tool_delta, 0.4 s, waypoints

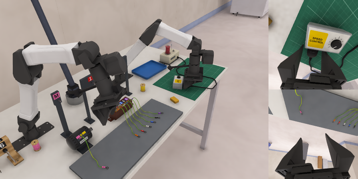R -123 524 597, 31 91 -27, 27 18 95, 75. L 265 690 1050, 3 100 -2, 26 1 97, 60. Camera 1514, -3 56 83, 100 5 0

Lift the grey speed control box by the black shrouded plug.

L500501501499500500485
